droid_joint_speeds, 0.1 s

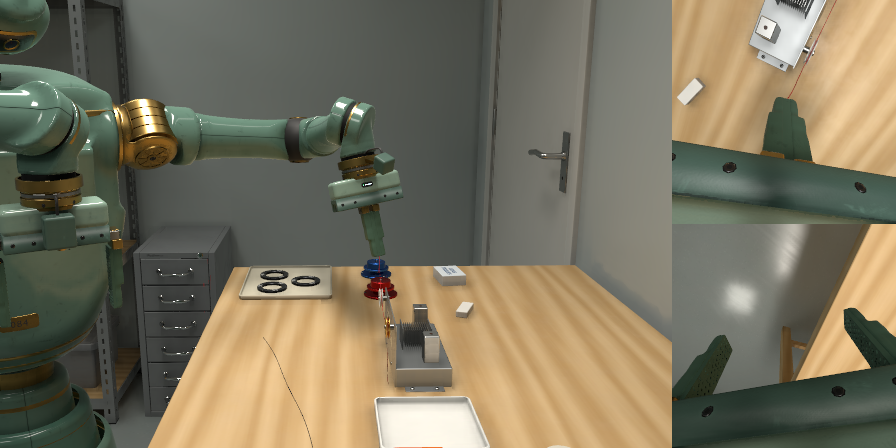R joints 118 6 -101 82 -104 101 -138, 508 21 966, 0 0 -100, 0 100 0, 110. L joints -34 81 56 113 113 -106 -150, 425 520 944, 26 8 -96, -30 -94 -16, 0. Torso joints 241. Camera 1301 -84 1232, -84 50 -23, 51 86 0

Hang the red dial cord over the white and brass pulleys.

[0.01, 0.00, 0.00, -0.01, 0.00, 0.01, -0.01, 0.00, 0.03, -0.22, -0.22, 0.06, -0.27, 0.20, -0.18, 1.00, -0.004]
